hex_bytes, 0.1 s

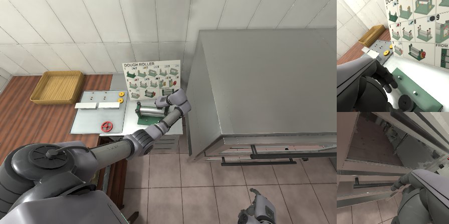R 369 721 -94, 0 100 0, 69 0 73, 62, tips 15 -6 124, 25 99 125, 5 44 74, -11 40 66, -27 37 59. L -35 791 449, 1 100 0, 93 -1 -36, 39, tips 15 -18 125, 23 -72 126, 5 -72 125, -11 -40 66, -27 -38 59. Base. Head 43 63. Camera 939, 0 89 45, 100 0 0

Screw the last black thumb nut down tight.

8008008008008008005938008008008008008008008008008008008008008008008207AF7FB800800800BC87FB7EF7F9800800800800800800800800800800800800800800800800800
